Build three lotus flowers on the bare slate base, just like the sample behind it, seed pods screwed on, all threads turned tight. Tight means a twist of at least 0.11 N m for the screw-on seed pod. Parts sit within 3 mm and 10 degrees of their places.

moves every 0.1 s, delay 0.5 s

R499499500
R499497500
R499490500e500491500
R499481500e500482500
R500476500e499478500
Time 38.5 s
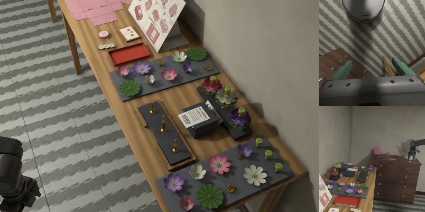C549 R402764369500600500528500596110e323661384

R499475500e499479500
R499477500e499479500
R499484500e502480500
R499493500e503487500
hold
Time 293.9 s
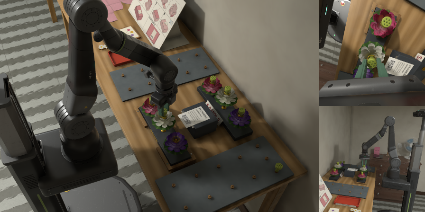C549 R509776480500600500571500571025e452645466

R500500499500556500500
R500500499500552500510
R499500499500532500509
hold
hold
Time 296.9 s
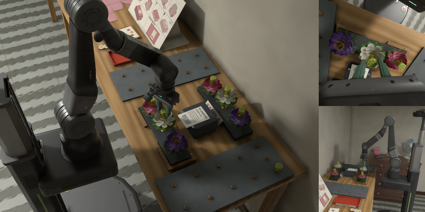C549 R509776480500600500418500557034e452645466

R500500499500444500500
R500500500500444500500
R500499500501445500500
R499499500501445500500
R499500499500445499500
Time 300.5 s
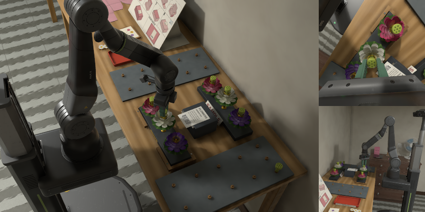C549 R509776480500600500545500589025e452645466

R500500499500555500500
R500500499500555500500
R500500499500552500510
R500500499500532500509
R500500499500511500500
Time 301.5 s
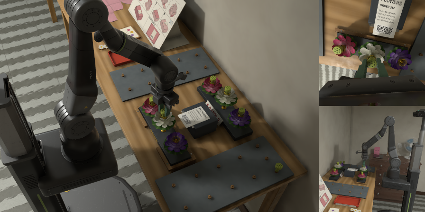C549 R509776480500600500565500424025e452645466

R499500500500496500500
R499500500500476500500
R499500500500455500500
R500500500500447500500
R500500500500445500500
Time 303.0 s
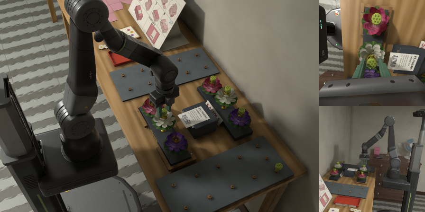C549 R509776480500600500580500559034e452645466

R500500499500445500500
R500500499500445500500
R499499500500444500500
R499499500500444500500
R500500500500445500500
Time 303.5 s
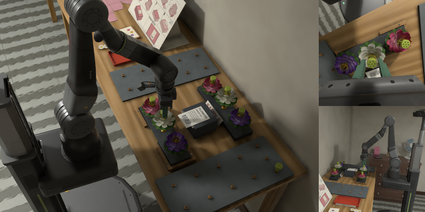C549 R509776480500600500477500597034e452645466

R500500500500445500500
R500500500500445500500
R499499499500445499500
R499499499500444499500
R499500500500444500500
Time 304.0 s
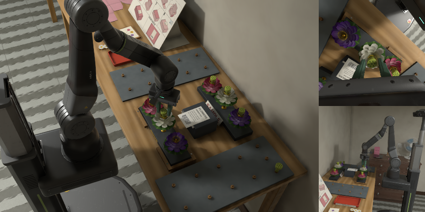C549 R509776480500600500404500528034e452645466

R500500500500445500500
R500500500500445500500
R500499500500445500500
R500500500500448500479
R499500499500468500500
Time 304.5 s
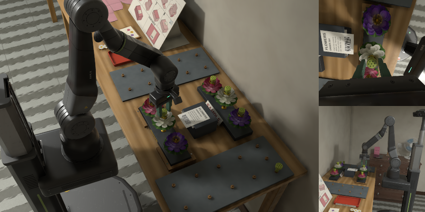C549 R509776480500600500428500430034e452645466

R499500499500489500500
hold
hold
hold
hold
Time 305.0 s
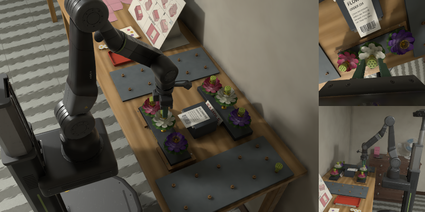C549 R509776480500600500523500403034e452646466

hold
R500499500500507500500
R500498500500516500500
R500498500500533500500
R500498500500548500500
R500498500500554500500
R500498500500556500500
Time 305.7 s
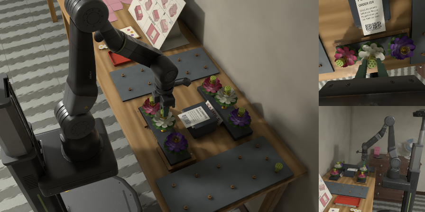C549 R509776480500600500532500405025e452645466

R500498500500556500500
R500498499500556500500
R500498499500556500500
R500498499500556500500
R500498499500556500500
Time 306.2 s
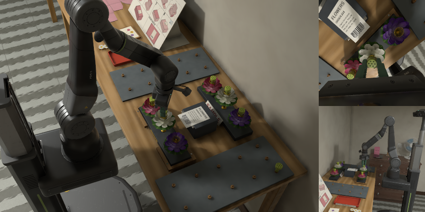C549 R509776480500600500465500406025e452646466

R500498499500557500500
R500498499500557500500
R500498500500557500500
R500498500500557500500
R500498500500553500500
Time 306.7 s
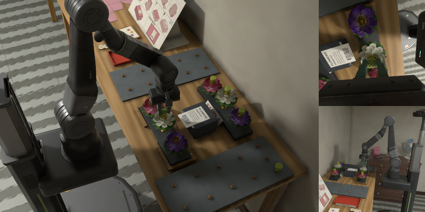C549 R509776480500600500401500485025e452645466

R499499499500533500500
R499499499500512500500
hold
hold
R499500500500503500500
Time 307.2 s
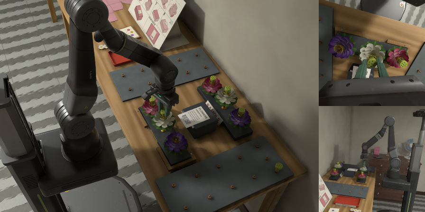C549 R509776480500600500439500579026e452645466

R499501500500505500500
R499501500500508500500
R499501499500513500500
R499502499500527500500
R499502500500541500500
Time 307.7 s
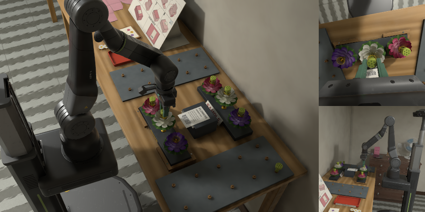C549 R509776480500600500464500593025e452645466

R499502500500547500500
R499502500500548500500
R499502500500549500500
R499502500500549500500
R499502500500548500500
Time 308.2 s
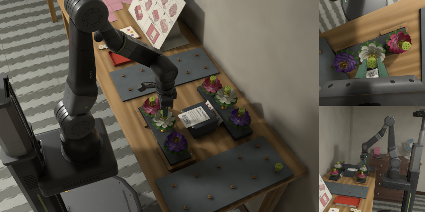C549 R509776480500600500489500599025e452645466

R500502500500548500500
R500502500500549500500
R500502500500545500500
R500502500500528500500
R500502500500510500500
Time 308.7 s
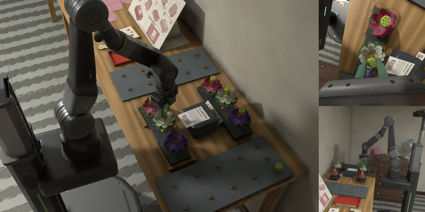C549 R509776480500600500572500570025e452645466

hold
hold
R500501500500502500500
R500500500500505500500
R500499500500508500500
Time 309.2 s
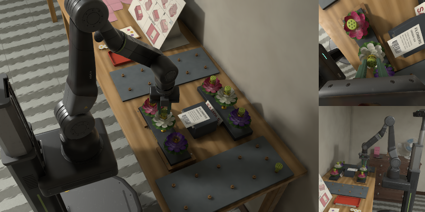C549 R509776480500600500600500499025e452646466

R500499500500513500500
R500499500500528500500
R500499500500541500500
R500499500500530499500
hold
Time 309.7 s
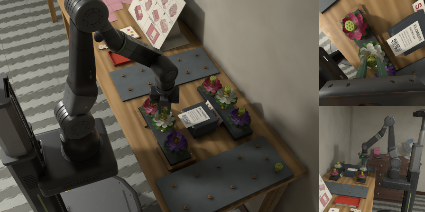C549 R509776480500600500600500494025e452646466

R500499499500502500500
hold
hold
R499499499500501500510
hold
